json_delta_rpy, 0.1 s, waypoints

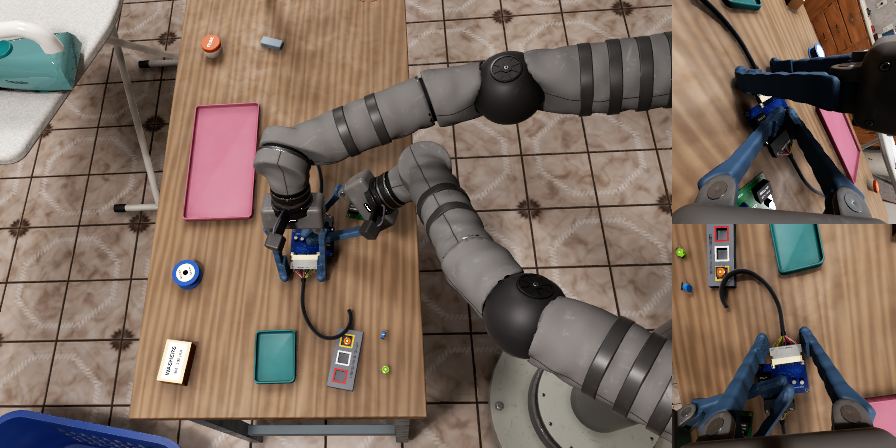R 699 -35 19, -4 40 -92, 99 12 1, 48. L 695 -105 21, 78 28 -56, 62 -52 59, 0. Camera 484 302 1027, 15 -39 -91, -98 -16 -10

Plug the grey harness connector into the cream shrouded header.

{"right": {"position": {"x": 2.2, "y": -14.4, "z": -3.7}, "rotation": {"roll": -2.2, "pitch": 0.3, "yaw": -2.0}, "grip": 0.31}, "left": {"position": {"x": -1.2, "y": 7.8, "z": -12.0}, "rotation": {"roll": -0.2, "pitch": 0.8, "yaw": 0.1}}}
